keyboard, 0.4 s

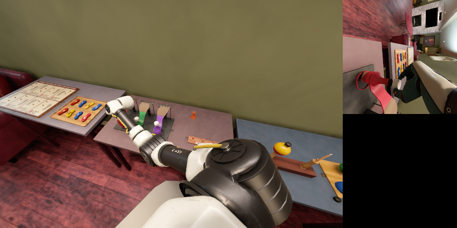R -373 573 563, -16 75 64, -97 0 -24, 14, tips 15 26 124, 15 65 125, 7 45 63, -10 42 56, -22 42 51. Base. Head -44 46. Camera 758, 0 73 69, 100 0 0

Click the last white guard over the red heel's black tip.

> f11 s1 x14
